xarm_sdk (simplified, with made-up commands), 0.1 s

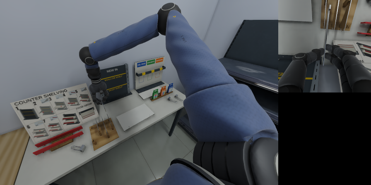R 741 -45 159, 6 4 -100, -6 100 4, 0, tips 0 -10 175, 15 9 178, -15 8 177. Base. Camera 133 -46 657, 69 -38 -61, -48 -88 0
arm.set_servo_cartesian([741.4, -44.7, 159.3, 177.6, 3.7, -176.6])
arm.set_gripper_position(0)
arm.move_thumb(0.0, -10.1, 175.4)
arm.move_index(15.2, 9.0, 177.6)
arm.move_middle(-15.2, 8.5, 177.3)
base.move(0.0, 0.0, 0.0)

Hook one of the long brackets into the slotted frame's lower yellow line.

arm.set_servo_cartesian([784.6, -62.0, 148.7, 177.2, 3.9, -176.7])
arm.move_thumb(0.0, 10.7, 164.5)
arm.move_index(15.2, -8.3, 169.3)
arm.move_middle(-15.2, -8.2, 169.3)
base.move(0.0, -0.1, 0.0)
